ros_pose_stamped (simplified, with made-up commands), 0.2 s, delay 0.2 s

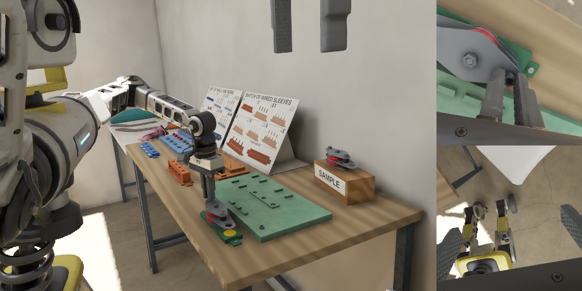R 398 -243 1310, 0 0 -100, 0 -100 0, 110. L 347 305 912, 0 0 -100, -45 89 0, 12. Base. Camera 246 -583 1308, 15 95 -27, 98 -18 -9
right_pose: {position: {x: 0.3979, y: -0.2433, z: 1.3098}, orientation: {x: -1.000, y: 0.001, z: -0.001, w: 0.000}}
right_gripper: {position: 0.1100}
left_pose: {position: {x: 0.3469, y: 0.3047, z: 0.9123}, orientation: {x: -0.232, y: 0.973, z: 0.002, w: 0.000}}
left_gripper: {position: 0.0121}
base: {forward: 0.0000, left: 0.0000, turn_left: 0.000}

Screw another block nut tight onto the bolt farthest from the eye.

right_pose: {position: {x: 0.3982, y: -0.2430, z: 1.3097}, orientation: {x: -1.000, y: 0.001, z: 0.000, w: 0.000}}
left_pose: {position: {x: 0.3470, y: 0.3047, z: 0.9114}, orientation: {x: 0.241, y: 0.971, z: 0.002, w: -0.002}}
left_gripper: {position: 0.0000}
